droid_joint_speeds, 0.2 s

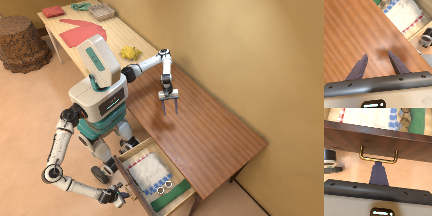R joints 74 59 -113 85 -61 38 -69, 468 -271 669, 12 47 -87, 96 -28 -2, 0. L joints 111 76 -96 130 -86 82 6, 401 271 962, 29 -13 -95, -73 -66 -14, 70. Torso joints 305. Base. Camera 883 -525 2118, -37 52 -77, 79 61 3

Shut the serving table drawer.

[0.05, -0.21, -0.05, 0.02, -0.14, -0.10, 0.31, 0.97, -0.01, 0.02, 0.00, 0.00, -0.01, 0.00, -0.02, 0.45, 0.000, 0.000, 0.000, 0.00]
